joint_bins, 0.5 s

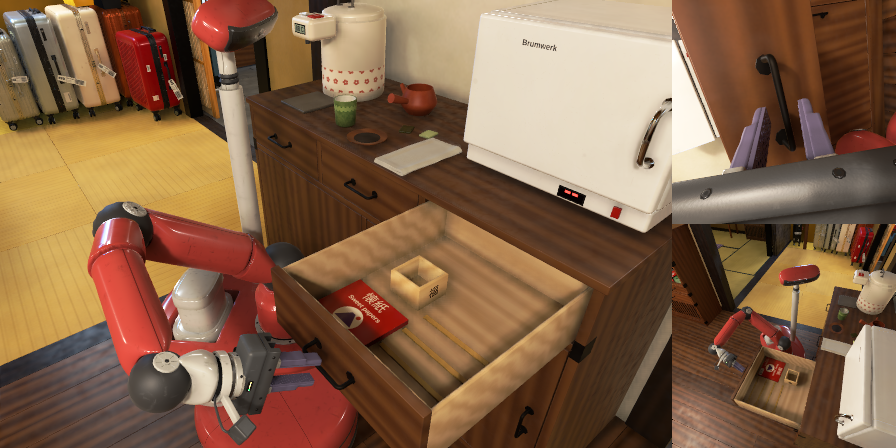R joints -34 -52 -94 100 13 81 -11, 202 -370 67, 75 51 -41, -29 -30 -91, 28. Torso joints 176. Camera 327 -838 655, -13 82 -55, 99 14 -2

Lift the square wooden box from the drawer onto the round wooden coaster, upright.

136 178 157 99 123 159 153 66 128
